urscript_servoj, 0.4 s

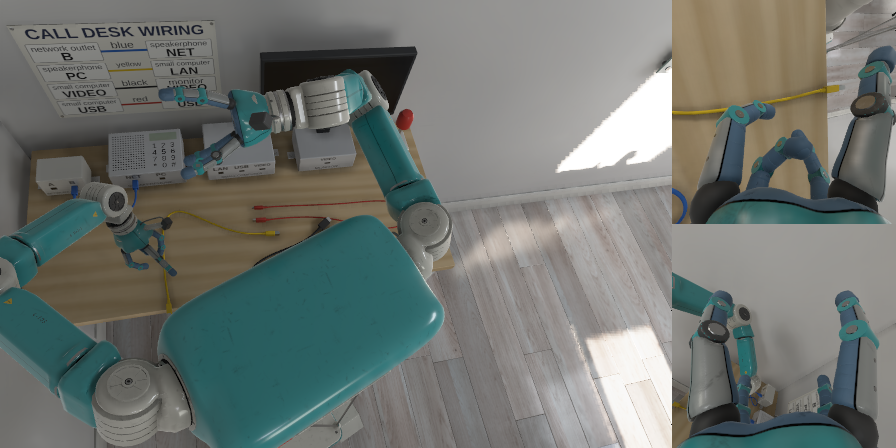R joints 84 30 -20 128 66 -64 134, 305 51 630, 27 96 -7, 96 -27 -4, 126, tips 0 -73 123, 72 0 123, 0 72 123, -72 0 123. L joints 75 44 -91 89 -72 72 -108, 399 166 77, -37 -14 -92, -87 -30 39, 63, tips 0 94 111, 22 0 123, 0 17 79, -21 0 123. Torso joints 484. Base. Camera -116 159 1196, 30 -35 -89, -54 -83 15
servoj([1.4641, 0.5312, -0.3530, 2.2370, 1.1521, -1.1216, 2.3382]) # right
rq_move(0) # right
set_thumb([0.000, -0.073, 0.123]) # right
set_index([0.072, 0.000, 0.123]) # right
set_middle([0.000, 0.072, 0.123]) # right
set_ring([-0.072, 0.000, 0.123]) # right
servoj([1.3015, 0.7685, -1.5804, 1.5474, -1.2568, 1.2568, -1.8929]) # left
rq_move(127) # left
set_thumb([0.000, 0.094, 0.111]) # left
set_index([0.022, 0.000, 0.123]) # left
set_middle([0.000, 0.017, 0.079]) # left
set_ring([-0.021, 0.000, 0.123]) # left
set_torso([0.484])
set_base([0.000, 0.000, 0.0000])

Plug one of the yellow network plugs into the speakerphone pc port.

servoj([1.3173, 0.7337, -1.6330, 1.5985, -1.3074, 1.2999, -2.0856]) # left
set_index([0.022, 0.000, 0.124]) # left
set_base([0.000, 0.000, -0.0001])
